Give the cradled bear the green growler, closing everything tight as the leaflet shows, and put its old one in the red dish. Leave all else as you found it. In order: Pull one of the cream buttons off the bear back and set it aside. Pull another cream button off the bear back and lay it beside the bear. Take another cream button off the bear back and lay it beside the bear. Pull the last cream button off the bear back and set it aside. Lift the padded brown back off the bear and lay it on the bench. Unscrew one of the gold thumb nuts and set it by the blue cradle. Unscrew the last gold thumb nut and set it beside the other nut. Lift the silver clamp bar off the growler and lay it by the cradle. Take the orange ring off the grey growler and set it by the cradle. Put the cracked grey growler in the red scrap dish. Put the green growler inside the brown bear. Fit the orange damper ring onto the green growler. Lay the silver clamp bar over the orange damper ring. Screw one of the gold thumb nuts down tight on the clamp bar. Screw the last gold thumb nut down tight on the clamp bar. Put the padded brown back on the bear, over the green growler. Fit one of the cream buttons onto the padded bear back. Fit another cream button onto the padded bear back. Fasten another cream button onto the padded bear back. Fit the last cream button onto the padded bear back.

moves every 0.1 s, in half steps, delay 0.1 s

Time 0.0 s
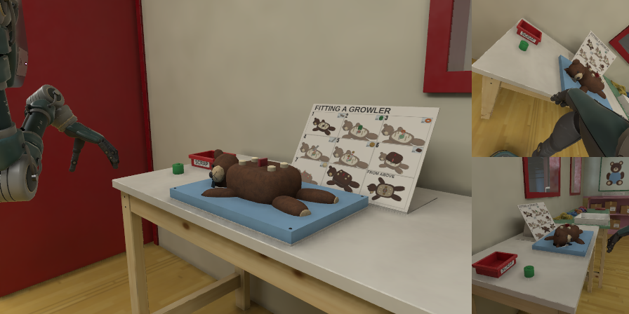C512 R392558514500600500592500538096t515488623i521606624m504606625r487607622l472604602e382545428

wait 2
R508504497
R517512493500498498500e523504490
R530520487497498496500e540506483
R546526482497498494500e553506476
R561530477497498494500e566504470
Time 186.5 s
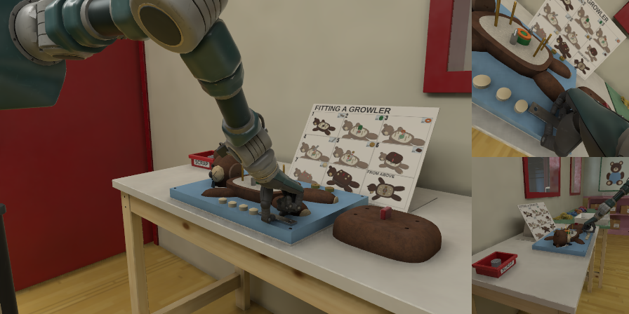C512 R523578447501600499575500566009t517529606i518563606m506543567r491540560l479540554e481474373

R498498500i502489496m500500497l500500498
R498484500t501509496l500501498
R498464500
R498434502500502500500m500501499r500501499l500501499
R497410507500508500500
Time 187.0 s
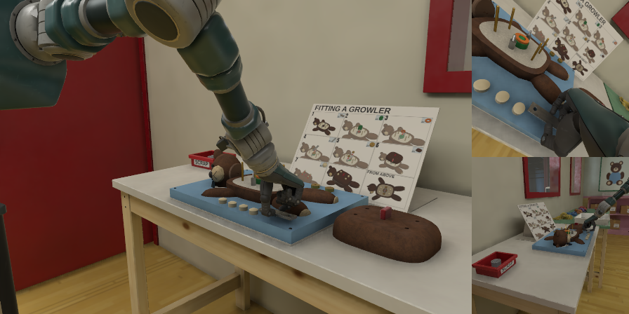C512 R523573447500600500575500566008t518530607i518562608m506544564r490541557l478541551e480473372

R496400525500528500500
R493408542500550500500m500501499r500502499
R492430558500562500500
R492452568500566498500
R492474591498574498500
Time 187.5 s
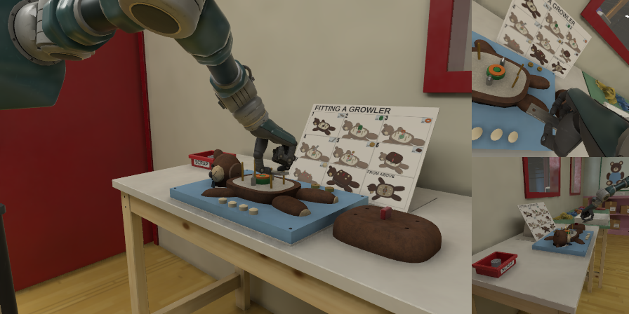C512 R522551456500600500594500534009t518530607i518562608m506545563r490543556l478542551e478470370

R489488610498584498500
R490496624498590498500
R488500624498590498500e577518704
R485500621497586496500e548514699
R487502608497580496500
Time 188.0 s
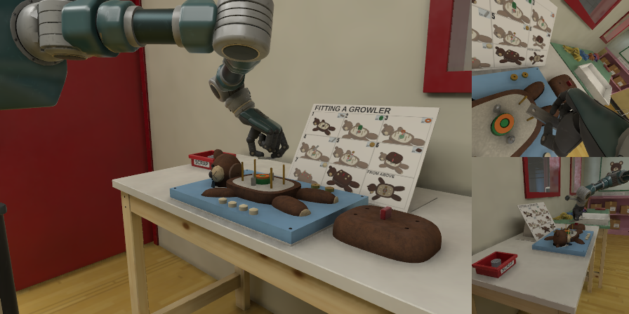C512 R519549485499600500592501460009t518530607i518562608m506545562r490543556l478542551e501477410

R486518584500562498500
R490534557500542498500
R495546527500522498500
R497548509
R498534498
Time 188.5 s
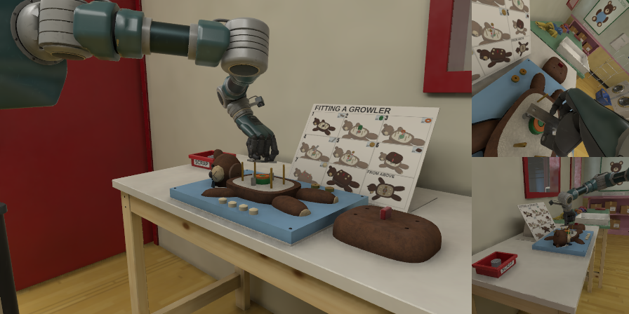C512 R517557502500600499567499426009t518530607i518562608m506545562r490543556l478542551e503483441

hold
hold
hold
hold
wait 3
R495500497510498486500
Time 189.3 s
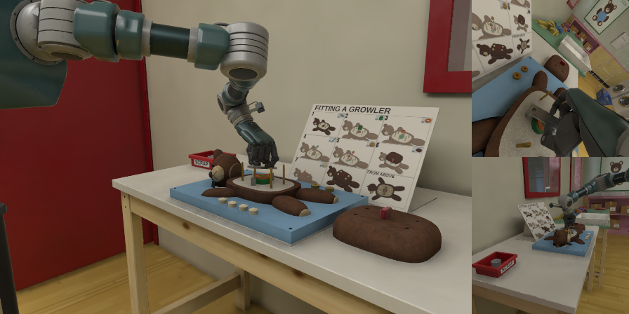C512 R517560501500600499568500426009t518530607i518562608m506545562r490543556l478542551e503485442

R495504495520496474500
R495510493517496479500
R497512494508498488500e501500494
R498514498503500495500
R498514500
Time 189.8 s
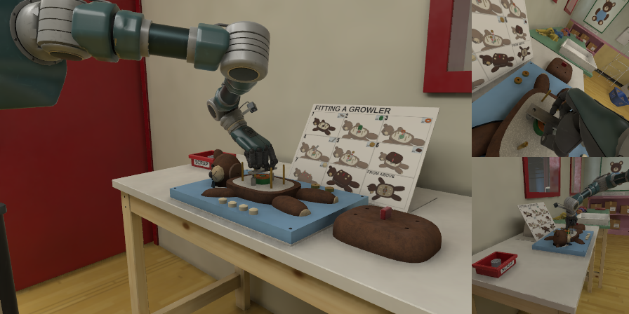C512 R517562501514598510569497428009t518530607i518562608m506545562r490543556l478542551e503485439

R498516498t499509495i502489493
R498512498
R496506501
hold
hold
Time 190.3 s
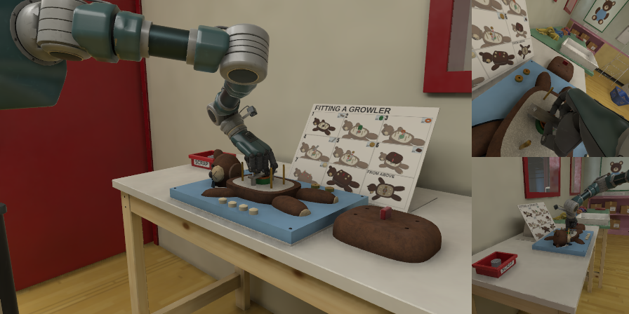C512 R517565501514598510569497427009t518530607i518563607m506545562r490543556l478542551e503486439

Rt499506497i501491496
R498500498t500502499i501497499
Rt500499500i500501500
R496498499t500498500
Rt500497500i500502500
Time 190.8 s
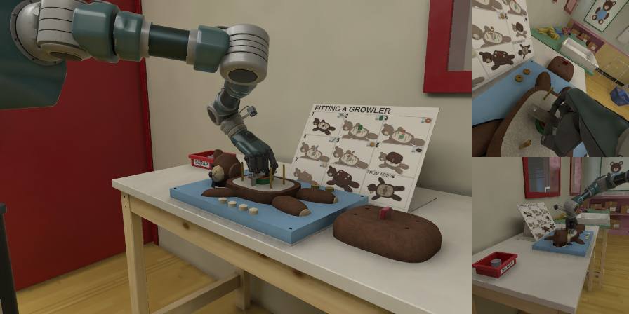C512 R517565501514598510569498428009t518530606i518563608m506545562r490543556l478542551e503486439

R498494500t500497500i500503500
R498492500494500509500t499495500i499506500m500499502r500499502l500499501
R500488502489500516500t499495500i499506500m500498506r500498504l500499504
R500476502487500519500m500498507r500496505l500499503
R500462502489500516500t500499500m500499507r500498506l501499505
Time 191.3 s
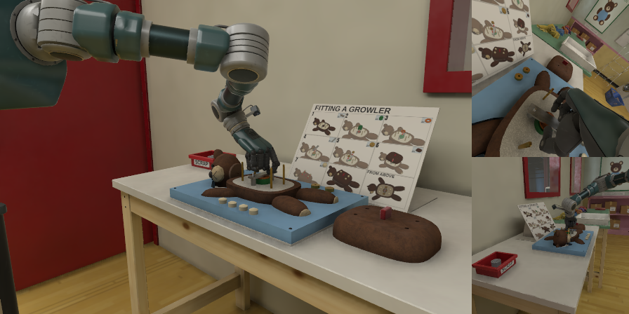C512 R517563501507600505569499428019t517523606i517570608m506543567r490542559l478541553e503486440

R500440500492500510500m500500506r500500504l500500503
R498426500495500505500r500501503l500500503
R496430499r500500502e503472495
R498446498r500500502l500500502e503472493
R500470500r500500502e501488496
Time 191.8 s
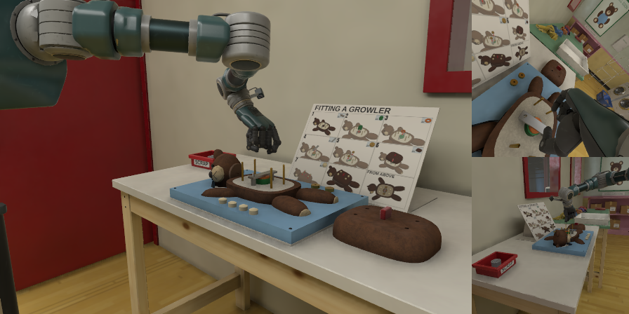C512 R517548501500600500569500428019t517523606i517571608m506543574r490540564l478540558e504480439

R498488500e500500500
Rl501499501
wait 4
R496500499
hold
hold
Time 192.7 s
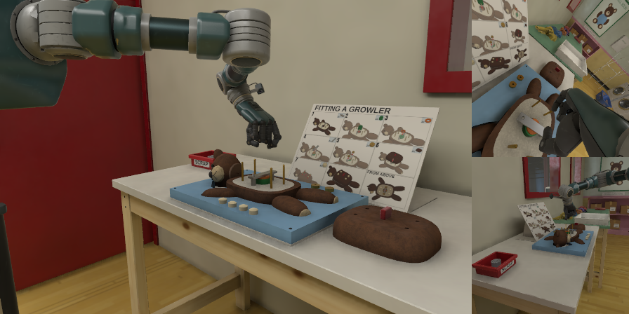C512 R517546501500600500569500428019t517523606i517571608m506543574r490540566l479539560e504478439

R498498498
hold
Rt500500501i500501502m500500501
Rt501495509i500508511m499501512
Rt501483516i501521516m498514534
Rt501472515i503526513m499544547
Rt498472507i505524504m501558536
Rt498483501i506513500m502547515
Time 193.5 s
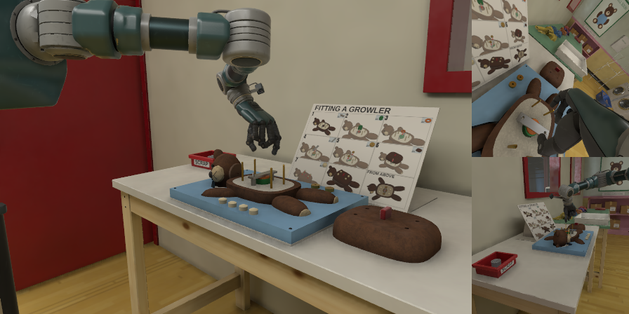C512 R517546501500600500569500428054t518506622i518592624m505558610r490540566l479539560e504478439

Rt498492499m501524502
hold
hold
hold
R520498498500482500500t500505501i500491501m500496499
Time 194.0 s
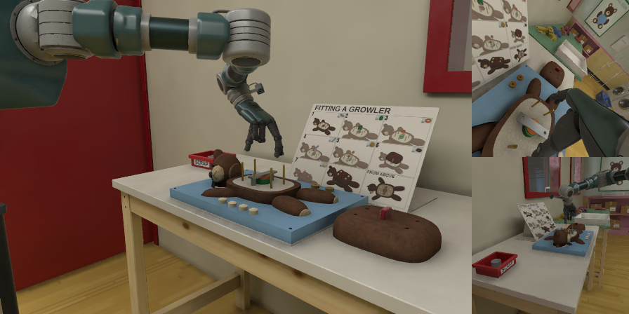C512 R517546501500600500569500428096t515488623i524605624m506606626r490540566l479539560e504478439

R544500496500464500500t500510501i500486501m500490499
R570500494500444500500t499512501i500486501m500489500
R586500493500430500500t499513500i500488500m500487500
R598498493502422500500t500512500i500488500m500488500e500484429
R600498492502418500500t500512500i500489500m500488500
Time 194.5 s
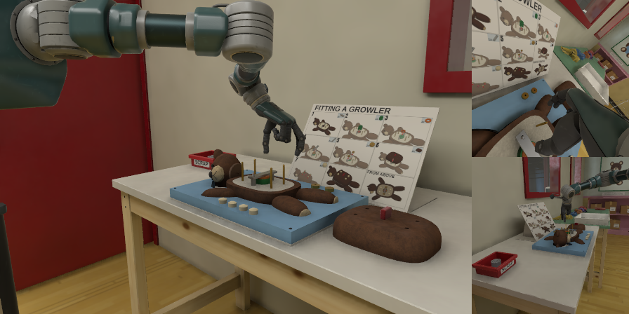C512 R533546500499600499593500464070t515503624i524587626m506591625r490540566l479539560e504477430

R594500493502420500500t500513500i500488500m500488500
R586506493502424500500t500511500i500495500m500488500
R572520495502432500500t500509500i500495500m500495500
R556534496502440500500t500502500i500497500m500495500
R544554496502442500500t500503500
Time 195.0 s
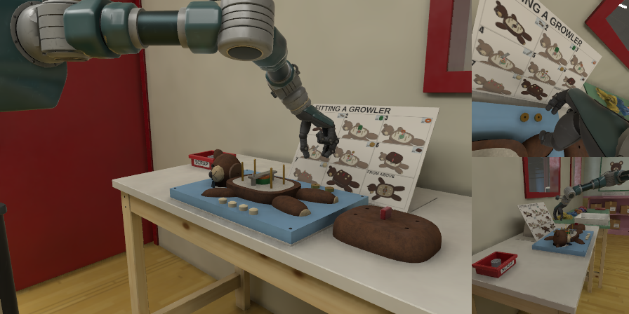C512 R556549499500600499595501530040t515520624i524574626m506575625r490540566l479539560e503476416

R540568495502444500500i500498500e503516518
R528570495502462500500t501509498i499495499m500495499r500500498l500500498
R512558498502482498500t500502500i500499500m500499500r500499500l501500500
R500536498t500499500i500501500l500500501
Rr500500501l500500501
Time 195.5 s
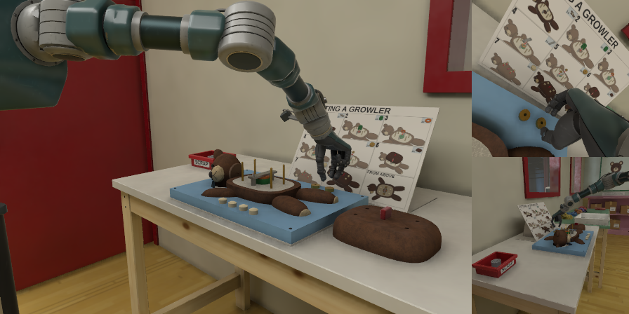C512 R564565498500600499580501560030t515525624i523570625m506571625r490540566l479539559e503480419

hold
hold
R498514498
R499528496
R499532496
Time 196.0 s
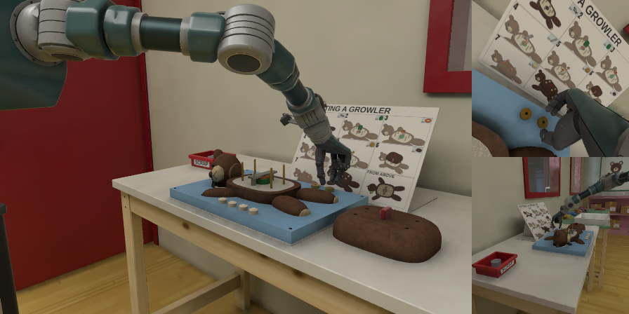C512 R564568498500600499580500560034t515522624i524571625m506571625r490540566l479539560e503481420

R498524498502500500500
R496514501
hold
R496498499
hold
Rt500502500i500497500m500497500
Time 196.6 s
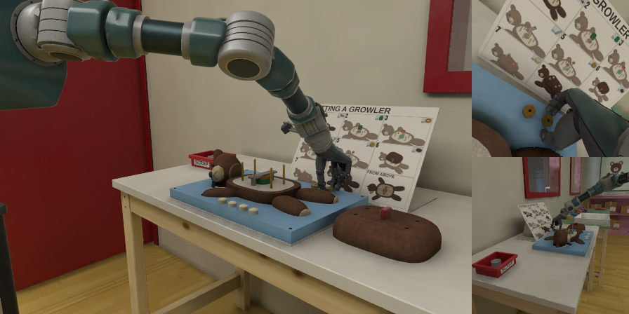C512 R564572498500600500580500560034t515522624i524571625m506571625r490540566l479539560e503484422

Rt500504500i500495500m500495500
Rt500504500i500495500
Rt500504500i500495500m500495500
Rt500503500i500495500m500495500
Rt500503500i500495500m500495500
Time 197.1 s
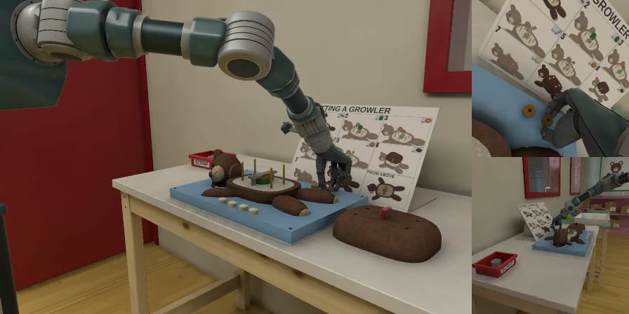C512 R565572498500600500580500560023t515527624i524565625m506565625r490540566l479539560e503484422

Rt500503500i500495500m500495500
Rt500501500i500499500m500499500
Rt500508498i499497498m500497498r500500499l500500499
Rt501516495i499494497m500494496r500500497l500500497
R496496499t502520494i499491497m500491496l501500497
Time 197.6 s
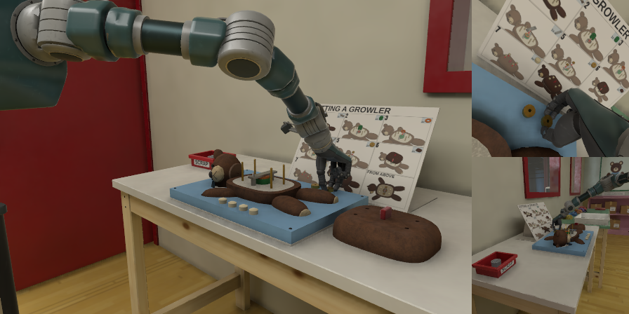C512 R565572498500600500580500560019t515528624i524562625m506562625r490540566l479539559e503484422

R496480499r500500497
R496460501500498500500i498490497r500500497l501501498
R492432501500488500500m500490496r500500497l500500498
R486416500500474502500r500500497l500500498
R479426498500456502500r500500497l500500498
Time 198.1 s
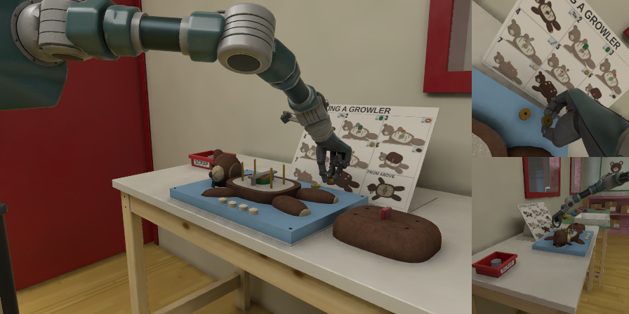C512 R564563498500600500577500564017t515530624i524561625m506562625r490540561l479540555e503481419

R475448498500442502500
R476460500500436500500m499491496r500501498l500501498
R474462501500430500500
R467462500500424502500
R465464498500418502500r499501499l500501499
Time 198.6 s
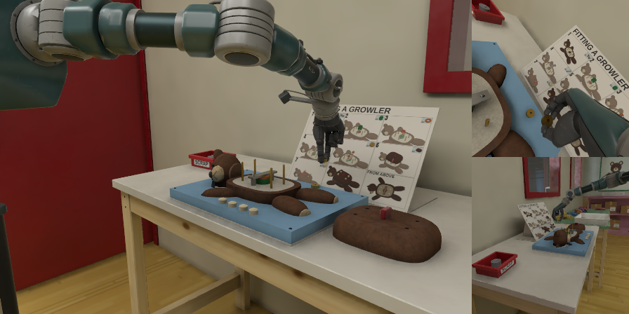C512 R559550497500600500532500595017t515530624i524561625m506562625r491541558l479541552e502479412

R455474498502408502500
R440486496500392502500
R430492496500382502500r500501499e508512568
R426496497500380502500e510508581
R426496497498380502500
